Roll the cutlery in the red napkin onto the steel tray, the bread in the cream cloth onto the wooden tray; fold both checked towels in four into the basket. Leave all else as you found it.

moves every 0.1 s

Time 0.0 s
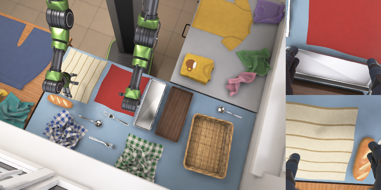C577 R390788333500600500480500402126t500425646i512574647m488574647e403700395 L491788310500600500520500598126t500575645i512426647m488426647e508697369

R500499501 L500499501
B503502498
B512508491
B524516482
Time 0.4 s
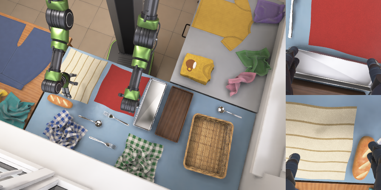C577 R390788333500600500479500402126t500425646i512574647m488574647e403700393 L490788308500600500521500598126t500575645i512426647m488426647e508697367

B535523475
B542528470
B546530468
B545530468
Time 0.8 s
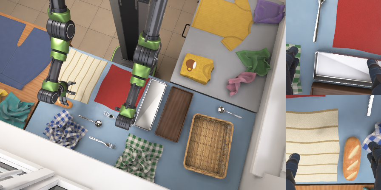C577 R388788320500600500471500404126t500425646i512574647m488574647e406700379 L486789287500600500529500596126t500575645i512426647m488426647e508697344

L500498503 B540526471
B531521476
B521514484
B509506493
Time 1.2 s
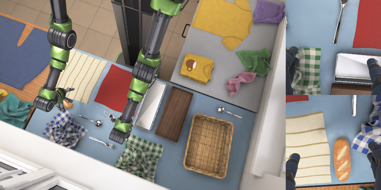C577 R385789310500600501464501407126t500425646i512574647m488574647e408700370 L480789269500600501536500593126t500575645i512426647m488426647e507698328

hold
hold
hold
hold
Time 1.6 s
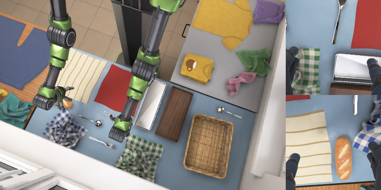C577 R384788312500600500464500407126t500425646i512574647m488574647e407700370 L480788271500600500536500593126t500575645i512426647m488426647e506698327

hold
hold
hold
hold
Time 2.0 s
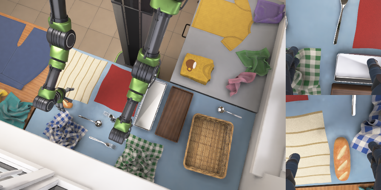C577 R385788310500600500464500407126t500425646i512574647m488574647e407700369 L480788270500600500536500593126t500575645i512426647m488426647e506697326

hold
hold
hold
hold
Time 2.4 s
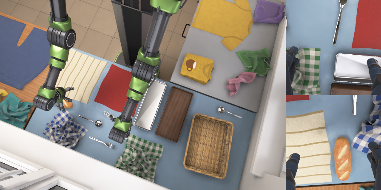C577 R385788311500600500464500407126t500425646i512574647m488574647e407700369 L480788271500600500536500593126t500575645i512426647m488426647e506697326

hold
hold
hold
hold
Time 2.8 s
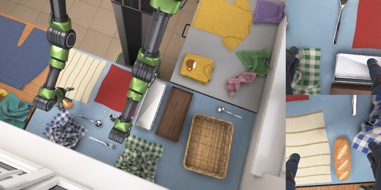C577 R385788310500600500464500407126t500425646i512574647m488574647e407700369 L480788270500600500536500593126t500575645i512426647m488426647e506697326

hold
hold
hold
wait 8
R501498500500498500500t500501500i500499500m500499500 L504498500499500500500t500499500i500501500m500501500
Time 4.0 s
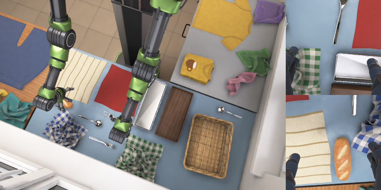C577 R384788310500600500464500407126t500425646i512574647m488574647e407700369 L480788270500600500536500593126t500575645i512426647m488426647e506697326

R502497499500495501500t500503500i500497500m500497500 L508497500498500500500t500497500i500503500m500503500
R504495498499490501500t500508503i500494502m500494502 L516495499497500500500t500492503i500507502m500507502
R506493497499486502500t500503500i500498500m500498500 L524493498495501500500t500497500i500503500m500503500
R507491496498481503500t500505501i500496501m500496501 L532491496493501500500t500495501i500504501m500504501
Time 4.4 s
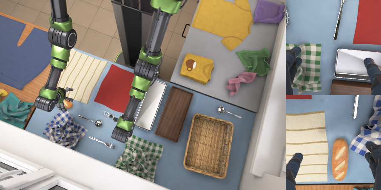C577 R385787309499600500474499403122t500431647i512569648m488569648e409700369 L485787269500600497536503593121t500570647i512431647m488431647e509700329

R508490495498477503500t500514503i500489503m500489503 L538490496492501500500t500485503i500511503m500511503
R509489494498475504500t500502499i500498499m500498499 L541489495491501500500t500498499i500503499m500503499
R509489494499474504500t500500498i500495498m500495498 L542489495490501500500t500500498
R509488493499474504500t500496497i500502498m500502498 L542489495490501499500t500504497i500498498m500498498
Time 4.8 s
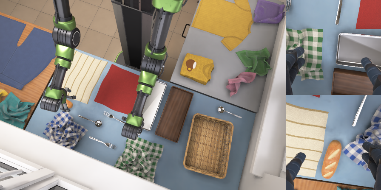C577 R388784307495600497501497400111t500435646i512563647m488563647e412702371 L497784267499599487537512592112t500565646i512436647m488436647e516705338

R509488494499474504500t500501499i500499499m500499499 L542489495490501499500t500499499i500502499m500502499
R509489494498474504500t500503499i500497499m500497499 L542489495490501499500t500496500i500504500m500504500
R509489494498474503500t500508500i500492500m500492500 L542489494490500500500t500492500i500508500m500508500
R509489494498474503500t500506501i500496501m500496501 L542489495491500500500t500496500i500504500m500504500
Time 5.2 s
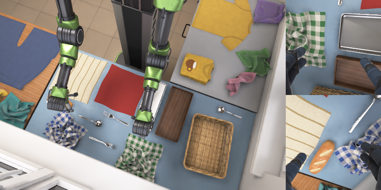C577 R391781305493600494529496404102t500440646i512559647m488559647e416704374 L511781265499597477538522590102t500560646i512441647m488441647e521708345

R509489494498474504500t500518501i500488501m500488501 L542489495491501500500t500493500i500507500m500507500
R508489494498474504500t500504500i500496500m500496500 L542489495491501499500t500496500i500504500m500504500
R509488494498474504500t500505499i500494499m500494499 L542489495490501499500t500492500i500508500m500508500
R508489494498474504500t500501499i500498499m500498499 L542489494490501499500t500496500i500504500m500504500
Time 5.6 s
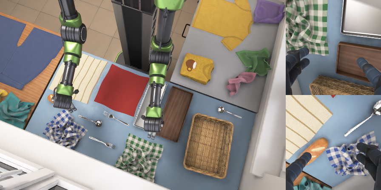C577 R393778303492599490552496415087t500448646i512552647m488552647e419706378 L522778263499595469539529587092t500555646i512446647m488446647e525710351

R509488494498474504500i500497499m500497499 L542489495490501499500t500493500i500507500m500507500
R508489494498474504500t500504500i500496500m500496500 L542489495490501499500t500496500i500504500m500504500
R508489494498474503500t500504500i500495500m500495500 L542489495490500500500t500493499i500508499m500508499
R508489494499474503500t500504500i500495500m500495500 L542489495490500500500t500496500i500504500m500504500
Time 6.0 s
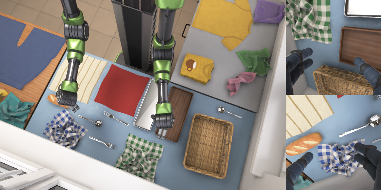C577 R396774300492599485576497435078t500453646i512547647m488547647e422707382 L537774260499591457540539583076t500547645i512454646m488454646e528711356

R508489494499474504500t500504498i500495499m500495499 L542489495491500499500t500495498i500505498m500505498
R509488493499474504500t500504496i500495496m500495496 L542489497492501499500t500495495i500505495m500505495
R509488494499474503500t500505494i500495494m500495494 L543488499494501499500t500494493i500506493m500506493
R509487493500474503500t500505493i500495493m500495493 L545487505497500499500t500495493i500505493m500505493
